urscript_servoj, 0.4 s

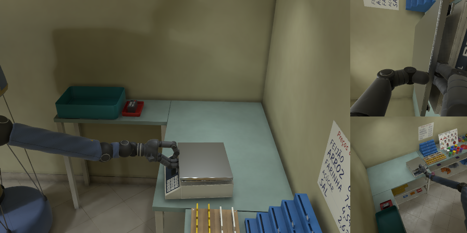R joints 71 36 -99 61 21 -20 -92, 1227 -340 168, 99 9 -9, -9 -1 -100, 3, tips 0 26 136, 15 52 177, -15 52 177. Torso joints 746. Base. Camera 1284 -1570 1048, -6 87 -49, 100 7 -1
servoj([1.2371, 0.6338, -1.7309, 1.0581, 0.3716, -0.3437, -1.6126])
rq_move(249)
set_thumb([0.000, 0.026, 0.136])
set_index([0.015, 0.052, 0.177])
set_middle([-0.015, 0.052, 0.177])
set_torso([0.746])
set_base([0.000, 0.000, 0.0000])

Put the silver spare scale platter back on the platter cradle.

servoj([1.2286, 0.6969, -1.7645, 1.1769, 0.4215, -0.3945, -1.6350])
rq_move(253)
set_index([0.015, 0.050, 0.177])
set_middle([-0.015, 0.050, 0.176])
set_base([0.000, 0.000, -0.0001])
